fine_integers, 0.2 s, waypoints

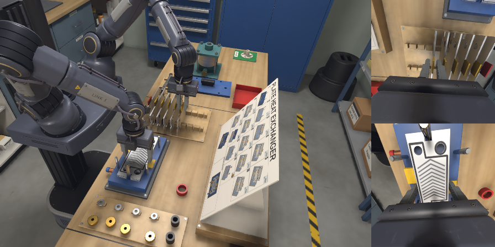R 391 -214 56, 0 1 -100, 100 0 0, 79. L 483 43 103, 0 -1 -100, -100 -1 0, 16. Base. Camera 668 -753 756, -15 72 -67, 97 24 4
39053,-21387,5619,-22113,-22182,-38,7917,48332,4250,10261,22256,-22118,62,1617,0,0,0

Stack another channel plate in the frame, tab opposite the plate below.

39043,-21417,5549,-22106,-22176,-32,9217,48329,4316,10298,22254,-22117,58,17,7,-4,-2
